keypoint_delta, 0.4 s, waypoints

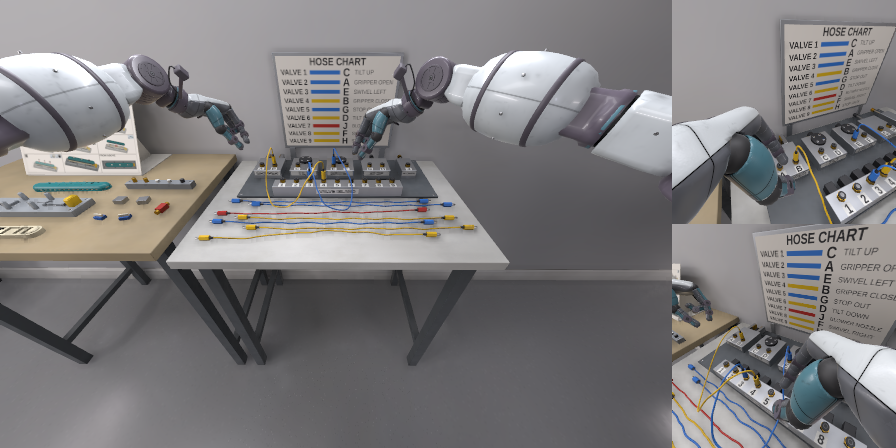R 70 260 647, -50 84 -22, -29 7 95, 9, tips 21 37 153, 23 79 155, 9 55 93. L -300 255 714, 51 86 -3, -13 4 -99, 9, tips 22 -37 153, 24 -78 154, 9 -55 91. Base. Head 0 40. Camera 1271, 0 64 77, 100 0 0

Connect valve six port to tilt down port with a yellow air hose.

R528485409585535524591536534t500499500i500500501m500500500 L528492386409531504406532514t500500500i500500500m500501501 B500500500
